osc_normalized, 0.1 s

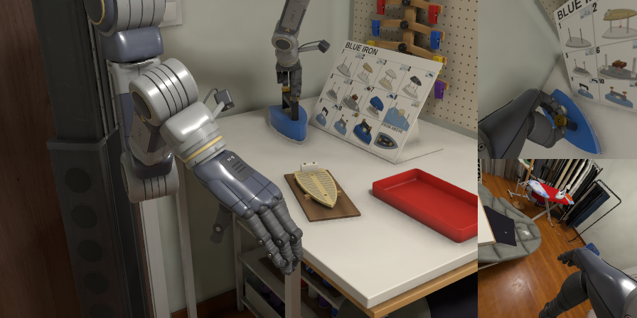R 302 -421 1039, 0 0 -100, 94 -34 0, 96, tips 15 -12 123, 21 106 124, 4 106 125, -13 107 122, -28 104 102. L 297 529 950, 0 0 -100, -1 -100 0, 17, tips 15 -30 124, 24 -62 125, 5 -62 125, -10 -41 56, -22 -41 51. Base. Camera 394 -1031 1441, -16 90 -41, 99 16 -4

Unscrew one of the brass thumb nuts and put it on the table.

[0.000, 0.000, 0.000, 0.000, 0.000, 0.000, -1.00, 0.000, 0.000, 0.000, 0.000, 0.000, 0.000, 0.000, 0.000, 0.000, 0.000, 0.000, 0.000, 0.000, 0.000, 0.000, -0.004, 0.004, 0.000, -0.007, -0.009, 0.317, 0.95, 0.000, 0.000, 0.000, 0.000, 0.008, 0.004, 0.000, 0.000, 0.000, 0.001, -0.011, -0.005, -0.002, -0.006, 0.001, 0.000, 0.000, 0.000]
